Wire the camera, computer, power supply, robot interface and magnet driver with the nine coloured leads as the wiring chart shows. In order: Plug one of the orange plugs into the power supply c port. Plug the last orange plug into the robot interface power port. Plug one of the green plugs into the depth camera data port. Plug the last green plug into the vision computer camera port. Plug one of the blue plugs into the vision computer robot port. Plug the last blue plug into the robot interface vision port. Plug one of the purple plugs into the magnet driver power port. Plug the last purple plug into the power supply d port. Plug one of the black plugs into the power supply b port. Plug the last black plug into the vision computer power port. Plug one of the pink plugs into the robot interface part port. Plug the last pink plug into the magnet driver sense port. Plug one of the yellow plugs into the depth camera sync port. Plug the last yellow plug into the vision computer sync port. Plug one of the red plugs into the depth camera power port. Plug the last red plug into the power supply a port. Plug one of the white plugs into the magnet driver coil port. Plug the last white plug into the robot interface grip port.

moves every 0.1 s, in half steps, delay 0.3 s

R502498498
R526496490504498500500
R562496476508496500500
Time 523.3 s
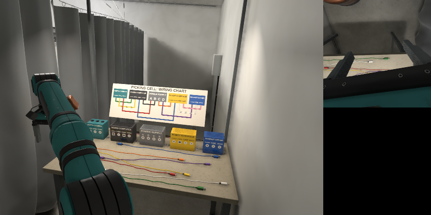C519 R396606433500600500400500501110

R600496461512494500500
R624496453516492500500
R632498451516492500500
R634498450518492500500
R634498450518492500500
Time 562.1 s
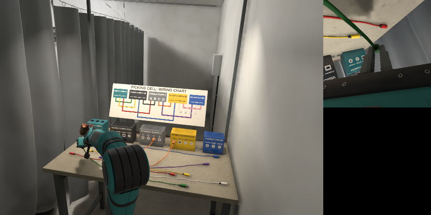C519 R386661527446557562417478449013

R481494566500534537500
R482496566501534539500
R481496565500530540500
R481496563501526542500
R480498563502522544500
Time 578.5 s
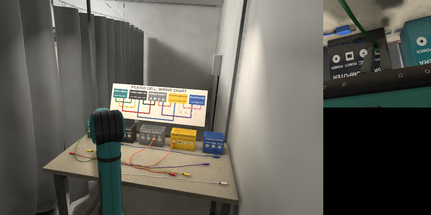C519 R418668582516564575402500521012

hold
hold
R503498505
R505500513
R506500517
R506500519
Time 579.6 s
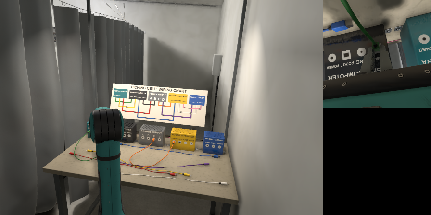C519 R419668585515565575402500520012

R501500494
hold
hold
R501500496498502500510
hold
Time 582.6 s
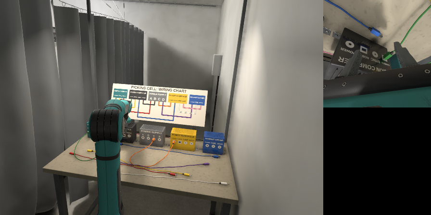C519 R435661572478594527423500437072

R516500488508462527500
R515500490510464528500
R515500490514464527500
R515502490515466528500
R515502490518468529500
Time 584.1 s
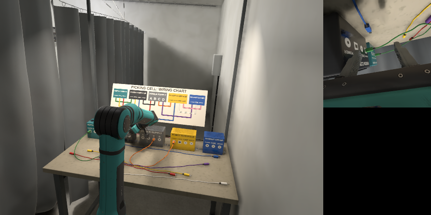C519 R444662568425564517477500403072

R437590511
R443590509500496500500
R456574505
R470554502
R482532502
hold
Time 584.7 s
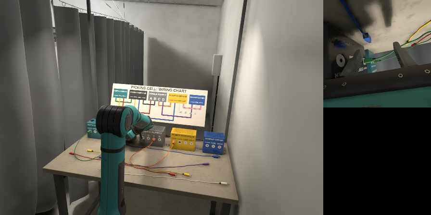C519 R435675570425564516479500402069

hold
R500498498500500500460
R500498498500500500460
R500498498500500500460
R500498498500500500465
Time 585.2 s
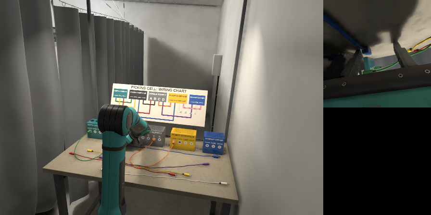C519 R431682571425564515480500402069

hold
hold
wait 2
R500480500499506504500
R498464500496514509500
R498456500493524516500
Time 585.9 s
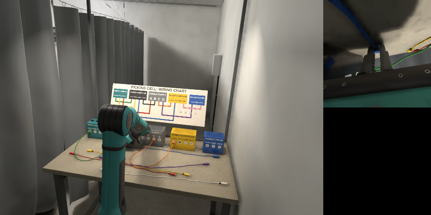C519 R431682570425564515480499402012

R496458501491532523500
R497462503489536528500
R498462501489538531500
R498464501489538532500
R500464500488536532500
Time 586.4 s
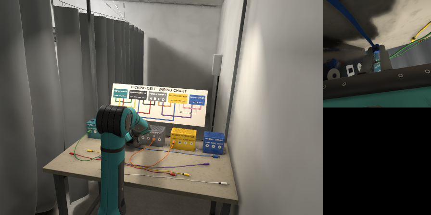C519 R431676571422558523467493406012

R501464497488536533500
R501462497486534533500
R500464496486534535500
R500464493486534533500
R501466492486532535500
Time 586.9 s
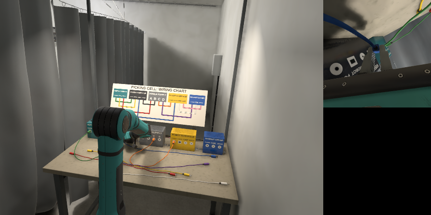C519 R431669571418542539447475419012

R501464492486532537500
R502466490485530537500
R503466489486530538500
R506470486484528538500
R507476484485528538500
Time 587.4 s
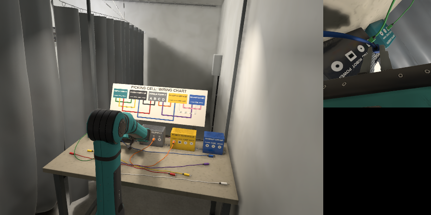C519 R431662570421527555440452436012

R508490483483526539500
R507500482480526538500
R507512485478524539500
R506518487477522538500
R506520489478522539500
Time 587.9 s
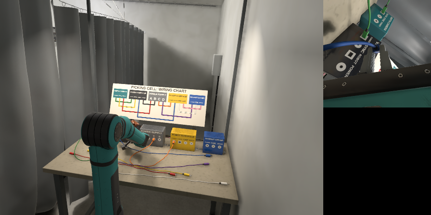C519 R432657568428513568445430455012

R506522492478522538500
R506522495478522539500
R506524499479522539500
R506524506479520539500
R509522512478520541500
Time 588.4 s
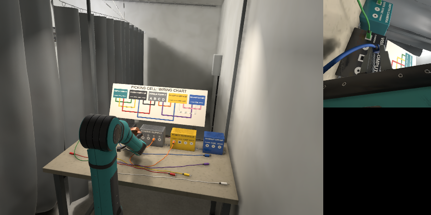C519 R434662566437506577462411476013

R511518517478520540500
R511516523480520539500
R511518534486516531500
R510518542490510520500
R509514535
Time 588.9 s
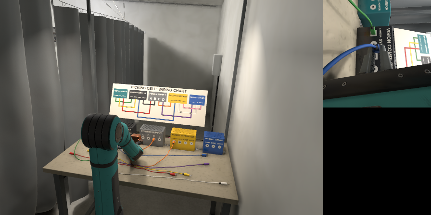C519 R435666568448502585487401494013

hold
hold
hold
R499498498
hold
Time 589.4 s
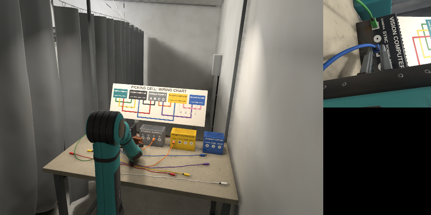C519 R437670574452501588499400501013

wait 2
R500496500
R504496510501500502500
R504496518
R506498525
R505498524501500502500
R505498519
R503498516
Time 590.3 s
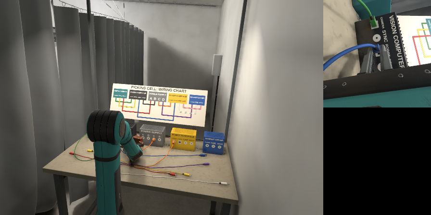C519 R437669576452501588499400500013

R503496511
R500498507
hold
hold
R500498509
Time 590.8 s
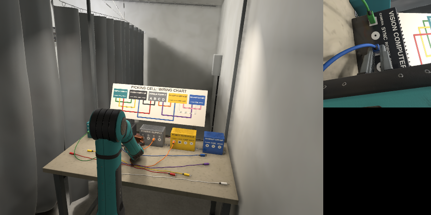C519 R438669580452500588500400500012

R502498517
R502498520
R501498520
R500498518
hold
R498498506
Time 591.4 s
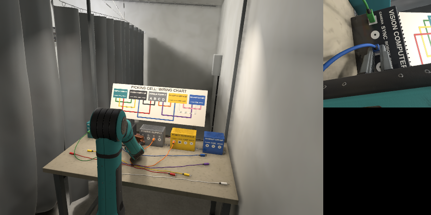C519 R439669581452500588500400500012

R497498501
R497498498
R496498495
hold
R497498495500498500500
hold
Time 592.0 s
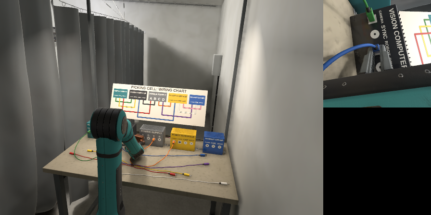C519 R439669582453500588500400500012

hold
hold
R498498495501498498510
R498498495501498498509
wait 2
R505498496
R530488480498496501500
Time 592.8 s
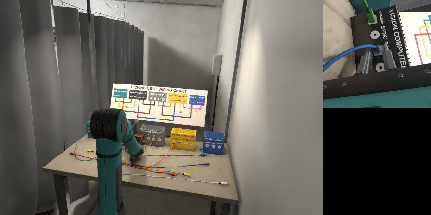C519 R438669581452500588499400500022

R560474460493492498532
R583456441485488493500
R590444429478484486500
R592442428469486481500
R596446432465488476500
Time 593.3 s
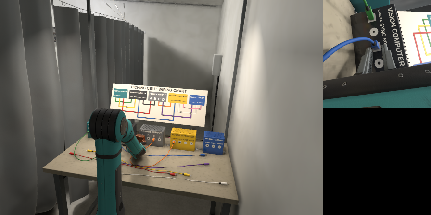C519 R442668579450502587499400501028

R597456439463496473500
R601468447461500472500
R601480456459506471500
R601488464458510473500
R599494469460514473500
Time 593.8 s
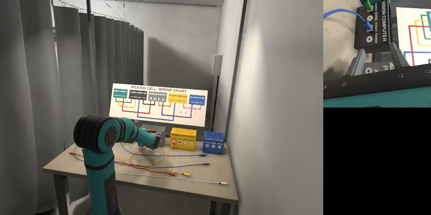C519 R462658565444525579486403520053

R598498471461514472500
R595502473462516474500
R593502475463518473500
R593504476462520473500
R592504476464522471500
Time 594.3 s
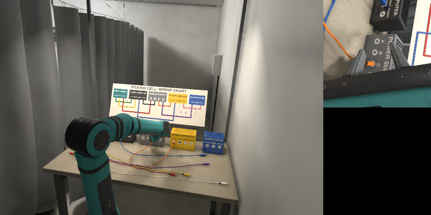C519 R482656557457556571471417548053

R591504478466522470500
R591502479468524470500
R591502477470524470500
R591502478470526469500
R590500478472526468500
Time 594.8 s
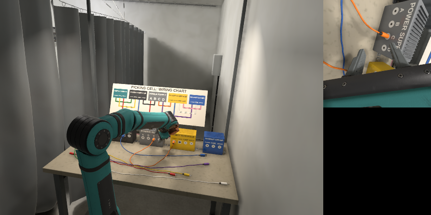C519 R502657552478579558465439571053

R591500479474528468500
R589500480477528466500
R589502480476526464500
R590502482478526464500
R592500485479526463500
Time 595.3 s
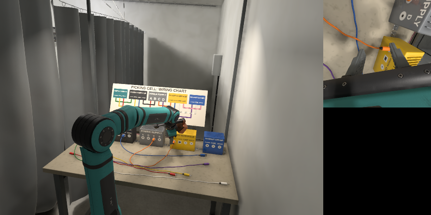C519 R521658548505591541470462587053

R592500487483526462500
R591502488484526461500
R592504490486524458500
R592504493487522457500
R593506499488522456500
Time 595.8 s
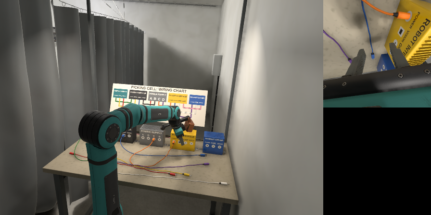C519 R540658544535591523481482597053

R594506505489520456500
R591510510490516455500
R585510513492514457500
R560508510495508470500
hold
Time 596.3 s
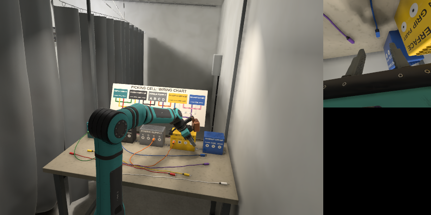C519 R560660542562578507494495600053

hold
R498498500500500496500
hold
hold
hold
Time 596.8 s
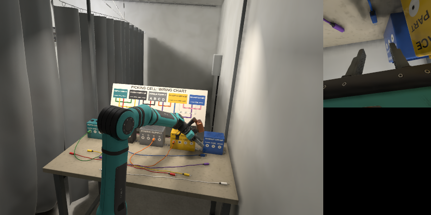C519 R572661544576565501500499600053

R504538496500502500486
R512576496500504500500
R516598496498504500500
R514594498
R508574496
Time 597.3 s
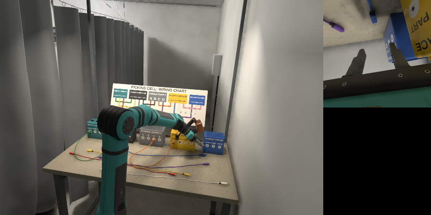C519 R572662544577564500500499600043

R506556496
R504532498
hold
hold
R498498498500502500460
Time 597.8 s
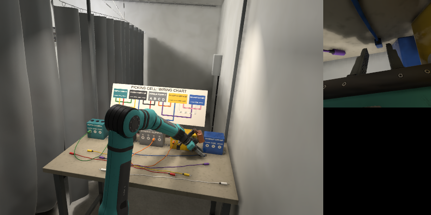C519 R575680544577564498502500600039

hold
hold
hold
hold
hold
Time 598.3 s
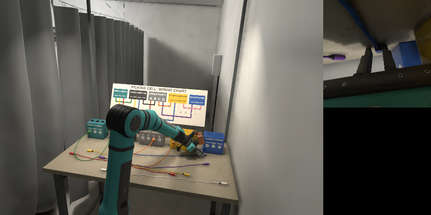C519 R575682544576564498502500600013

hold
hold
R498496498
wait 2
R496476496500502508500
R494458496498502516500
R488448494497504530500
R482452495497502540500
R476458493500500546500
R470460493504496550500
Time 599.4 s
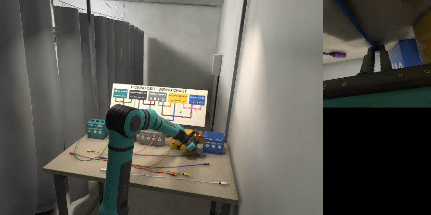C519 R575680543574567497503501600012

R468464493506492550500
R466466493510488550500
R464470495511486548500
R462470494514484546500
R460472495517482542500
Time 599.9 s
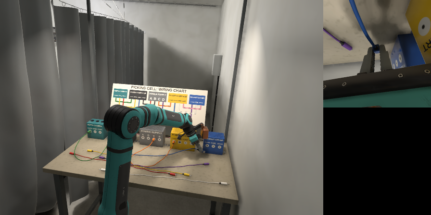C519 R571672542550587498502502600012

R460474494520480541500
R458476495524478540500
R458478498525478538500
R458480499526478537500
R457484502529478536500
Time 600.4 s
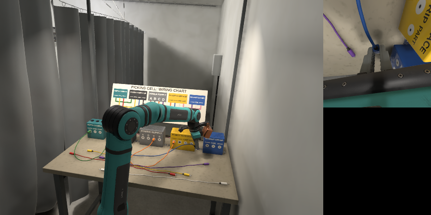C519 R563666541520597511491491599012

R457488501531478535500
R457490502533478532500
R456494503534478532500
R456496504536478531500
R458498504538480528500
